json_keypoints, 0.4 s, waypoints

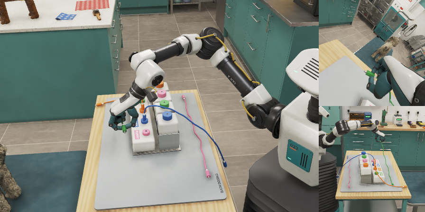R 509 -442 1058, 5 2 -100, 91 -42 4, 2, tips 18 35 105, 18 57 108, 7 46 62, -10 44 55, -22 42 51. Base. Camera 928 319 1741, -50 -66 -57, -78 62 -3
{"arm": {"points": [503.3, -444.4, 1178.0, 499.4, -437.3, 1057.7, 519.0, -446.4, 1058.5], "thumb": [18.2, 34.8, 105.2], "index": [18.5, 57.4, 107.6], "middle": [6.8, 45.5, 62.2], "ring": [-10.0, 43.5, 55.5], "little": [-22.4, 41.6, 50.7]}, "base": [0.0, 0.0, 0.000]}

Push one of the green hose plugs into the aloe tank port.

{"arm": {"points": [451.8, -461.3, 1249.9, 442.8, -473.8, 1130.5, 461.5, -480.7, 1131.5], "thumb": [21.2, 58.7, 90.1], "index": [23.5, 34.4, 89.6], "middle": [6.8, 45.4, 62.9], "ring": [-10.9, 43.6, 54.9], "little": [-22.1, 41.6, 50.9]}, "base": [0.2, 0.1, 0.000]}
